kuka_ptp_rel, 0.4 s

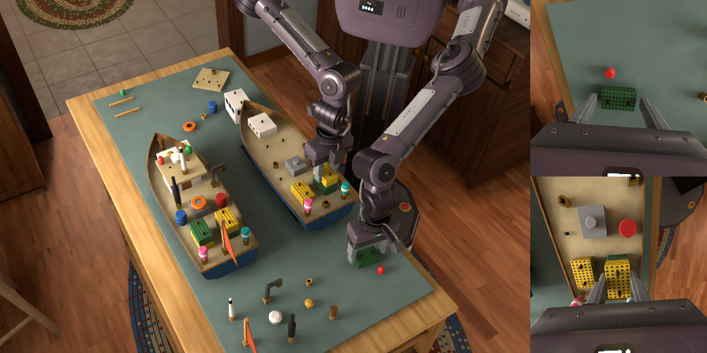R joints 99 8 -113 80 -69 13 110, 511 -11 132, 0 0 -100, -80 60 0, 35. L joints 85 2 -128 33 -63 28 -7, 639 144 41, -1 0 -100, 68 -73 -1, 72. Torso joints 823. Base. Camera 1394 213 1135, -61 -27 -75, -39 92 -1

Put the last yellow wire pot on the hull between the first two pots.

R: PTP_REL {A1 -1.19, A2 -0.29, A3 -0.53, A4 -0.80, A5 0.78, A6 -0.74, A7 -0.36}
R: GRIP(25.2)
L: PTP_REL {A1 -1.85, A2 -1.15, A3 -1.12, A4 -2.33, A5 1.37, A6 0.33, A7 -0.35}
